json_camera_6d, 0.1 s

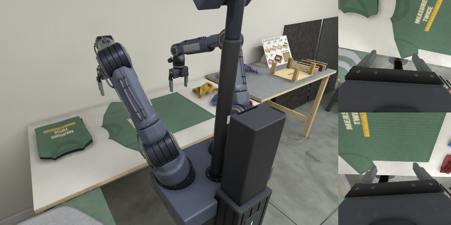R 58 -153 1283, 3 87 50, 78 -33 53, 103. L -276 -112 1056, 3 87 50, 78 -33 53, 103. Base. Camera 1589, -3 -86 -50
{"right": {"position": [0.058, -0.153, 1.283], "rotation": [-0.626, -0.373, 0.685, 0.779, -0.331, 0.533], "gripper": 0.103}, "left": {"position": [-0.276, -0.112, 1.056], "rotation": [-0.626, -0.372, 0.685, 0.779, -0.333, 0.531], "gripper": 0.103}, "base": [0.000, 0.000, 0.000]}

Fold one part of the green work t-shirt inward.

{"right": {"position": [0.070, -0.151, 1.294], "rotation": [-0.704, -0.335, 0.626, 0.709, -0.368, 0.601], "gripper": 0.099}, "left": {"position": [-0.276, -0.105, 1.061], "rotation": [-0.704, -0.335, 0.626, 0.710, -0.370, 0.600], "gripper": 0.099}, "base": [0.000, 0.000, 0.000]}
